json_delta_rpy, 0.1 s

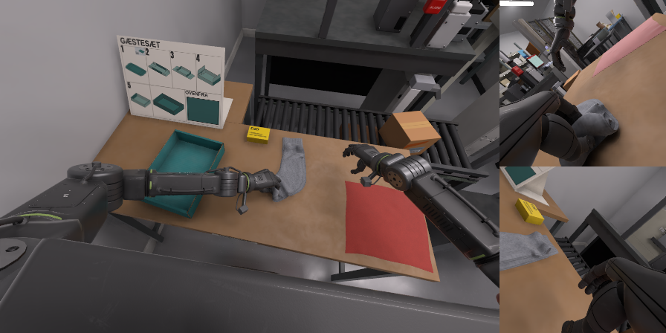R 528 -266 893, 19 7 -98, 91 36 20, 47, tips 13 10 104, 18 69 105, 3 69 106, -11 69 102, -23 71 92. L 429 -25 819, 17 -31 -94, -46 82 -35, 5, tips 14 -33 103, 18 -50 105, 3 -50 105, -10 -44 102, -23 -46 92. Base. Head 8 59. Camera 120 9 1472, 51 8 -86, 14 -99 0

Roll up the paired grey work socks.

{"left": {"position": {"x": 0.1, "y": -0.7, "z": 1.1}, "rotation": {"roll": 2.3, "pitch": 1.7, "yaw": 0.1}, "grip": 0.00, "middle": {"middle_x": -0.4, "middle_y": -1.4, "middle_z": 1.0}}}
